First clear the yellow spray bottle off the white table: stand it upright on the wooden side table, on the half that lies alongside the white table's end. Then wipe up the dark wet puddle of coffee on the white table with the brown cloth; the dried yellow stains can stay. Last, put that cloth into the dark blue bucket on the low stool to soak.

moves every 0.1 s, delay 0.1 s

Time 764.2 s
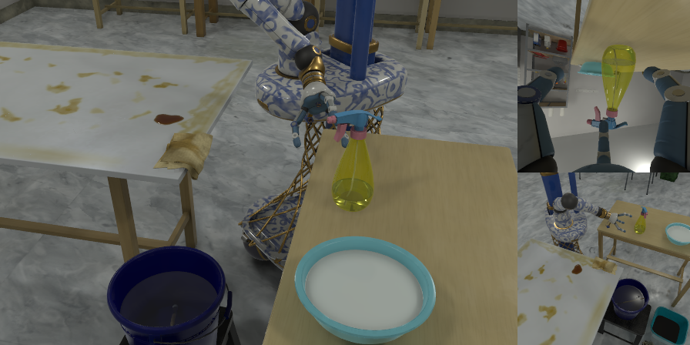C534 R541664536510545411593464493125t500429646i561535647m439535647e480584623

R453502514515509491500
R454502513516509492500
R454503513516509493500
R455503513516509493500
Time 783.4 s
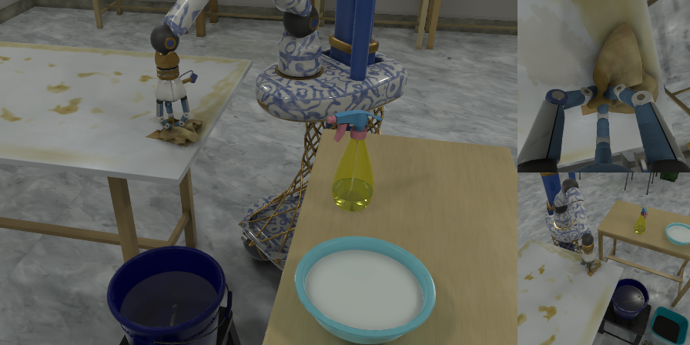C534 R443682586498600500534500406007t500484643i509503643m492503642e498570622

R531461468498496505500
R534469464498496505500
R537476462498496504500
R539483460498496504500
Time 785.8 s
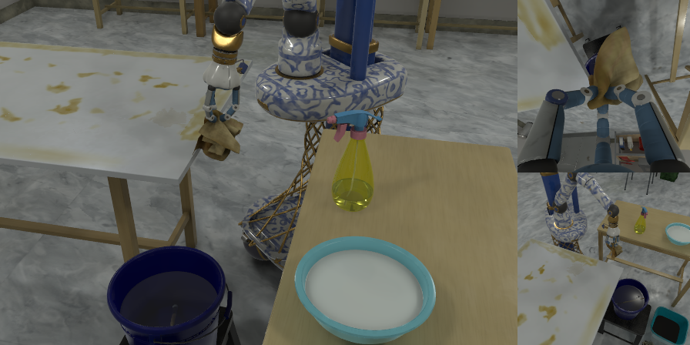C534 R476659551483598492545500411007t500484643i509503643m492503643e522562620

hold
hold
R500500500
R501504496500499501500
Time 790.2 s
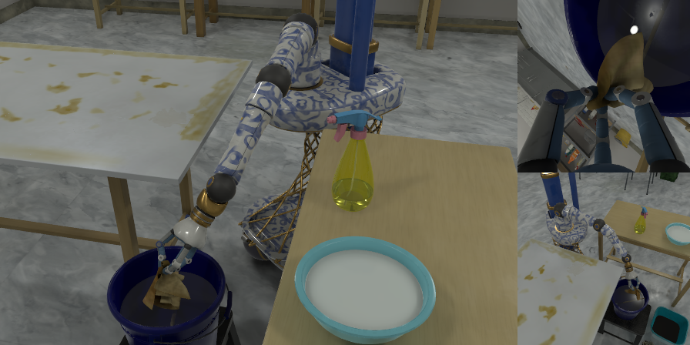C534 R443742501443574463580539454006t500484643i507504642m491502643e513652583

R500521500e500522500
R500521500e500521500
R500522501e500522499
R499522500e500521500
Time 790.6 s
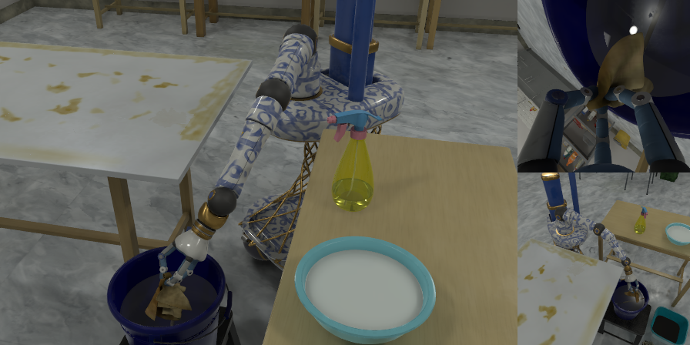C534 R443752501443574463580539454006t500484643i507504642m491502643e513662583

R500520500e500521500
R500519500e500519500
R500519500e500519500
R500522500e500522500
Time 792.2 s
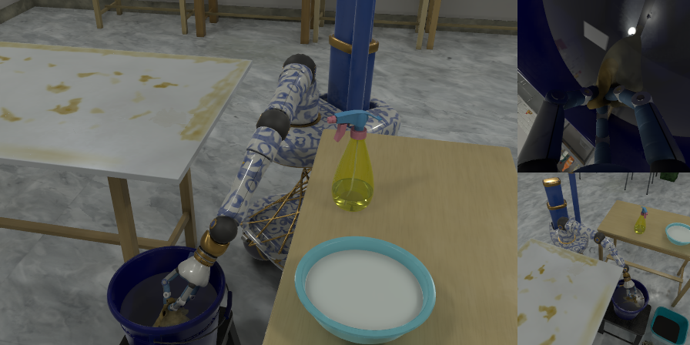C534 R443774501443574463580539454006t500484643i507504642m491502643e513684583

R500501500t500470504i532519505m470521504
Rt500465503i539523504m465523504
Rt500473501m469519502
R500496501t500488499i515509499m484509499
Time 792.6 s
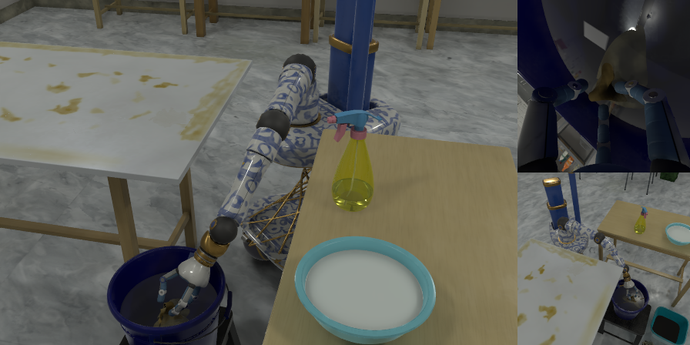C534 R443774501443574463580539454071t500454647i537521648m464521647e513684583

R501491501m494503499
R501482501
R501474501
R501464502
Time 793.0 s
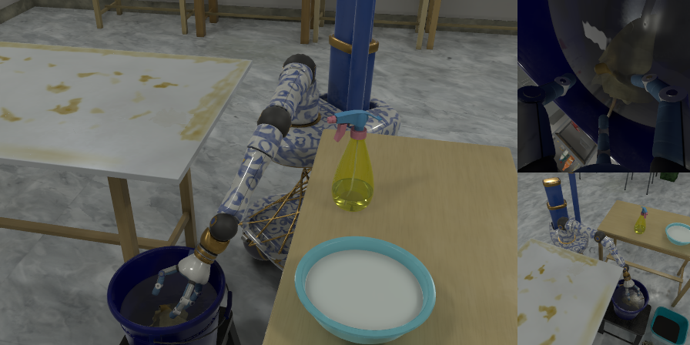C534 R443771501443574463580539454090t500447646i546527647m454526646e514680582

R501457502
R501453502
R502454502
R501461502
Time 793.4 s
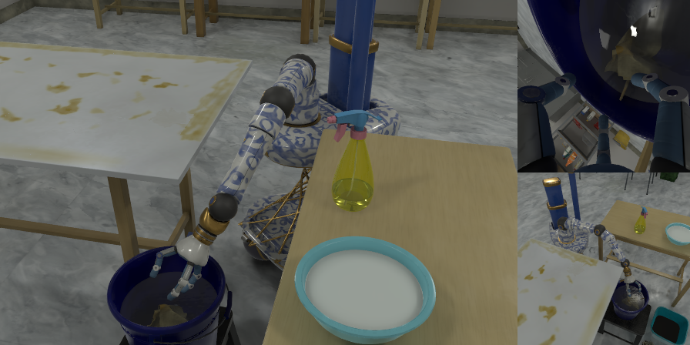C534 R444754502443573463580538454090t500447646i546527647m454526646e516664582

R501468502
R500479502
R500487501
R500494500
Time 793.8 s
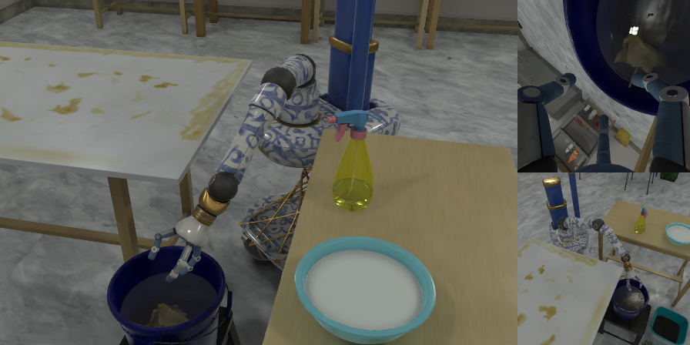C534 R444740503443574463580538454090t500447646i546527647m454526646e517652585

R500498500
hold
hold
hold
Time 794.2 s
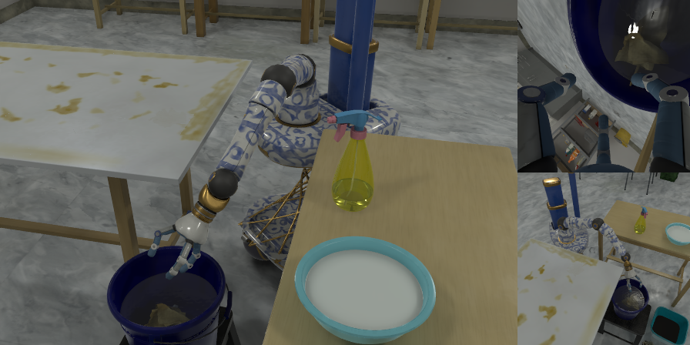C534 R444739503443574463580538454090t500447646i546527647m454526646e517651585

hold
hold
hold
hold
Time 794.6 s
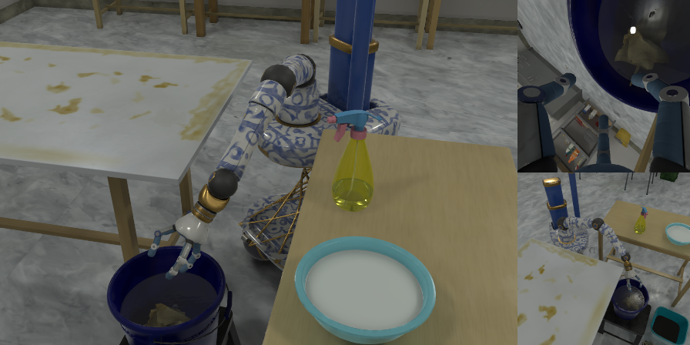C534 R444739503443574463580538454090t500447646i546527647m454526646e517651585

hold
hold
hold
hold
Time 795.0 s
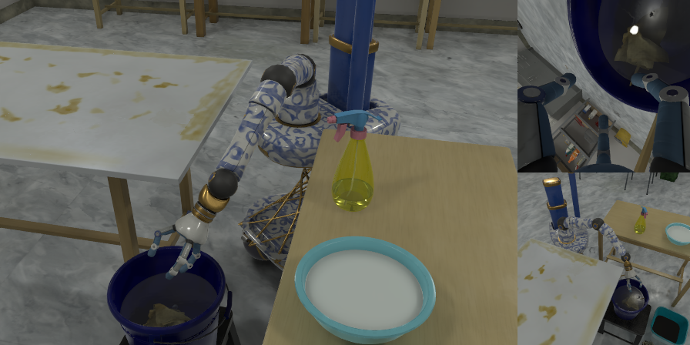C534 R444739503443574463580538454090t500447646i546527647m454526646e517651585

hold
hold
hold
hold
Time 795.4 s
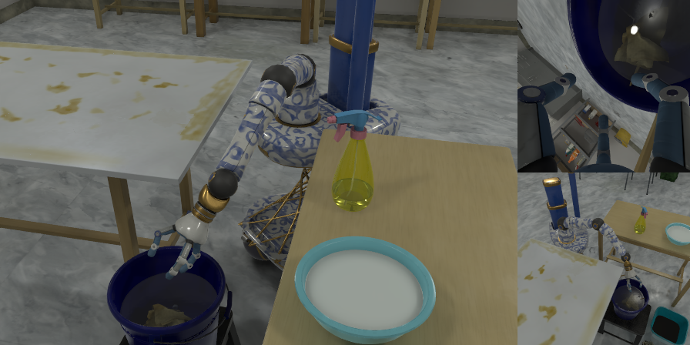C534 R444739503443574463580538454090t500447646i546527647m454526646e517651585

hold
hold
hold
hold
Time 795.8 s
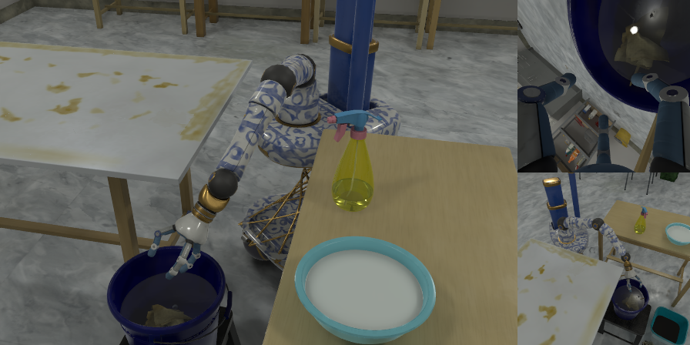C534 R444739503443574463580538454090t500447646i546527647m454526646e517651585

hold
hold
hold
hold
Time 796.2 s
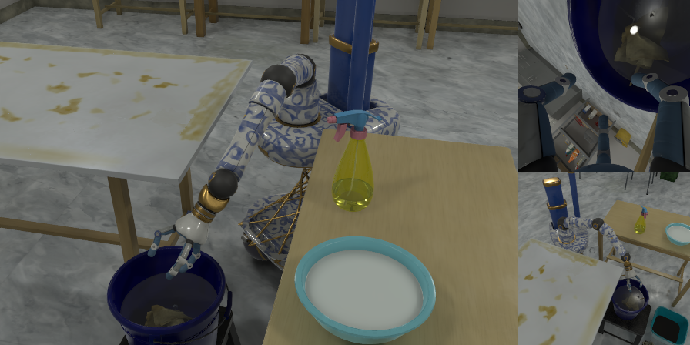C534 R444739503443574463580538454090t500447646i546527647m454526646e517651585

hold
hold
hold
hold
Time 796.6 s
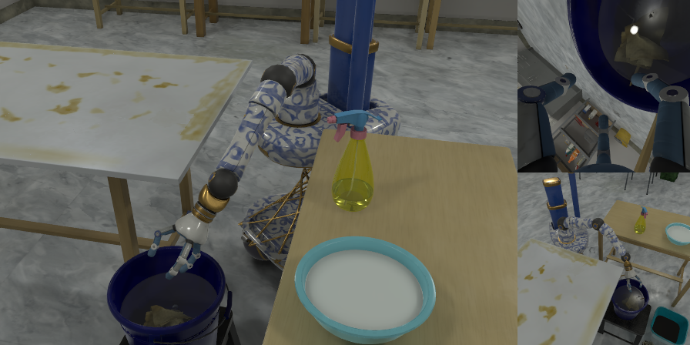C534 R444739503443574463580538454090t500447646i546527647m454526646e517651585

hold
hold
hold
hold
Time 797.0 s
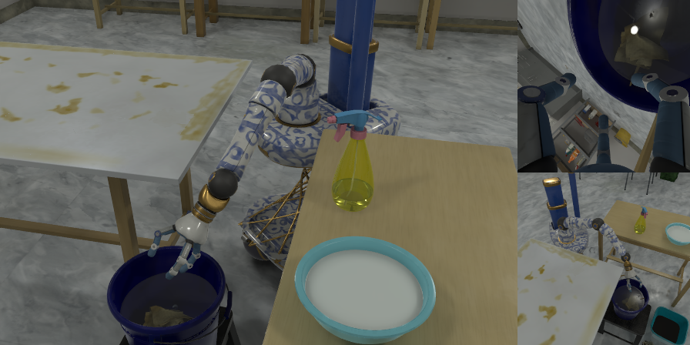C534 R444739503443574463580538454090t500447646i546527647m454526646e517651585

done
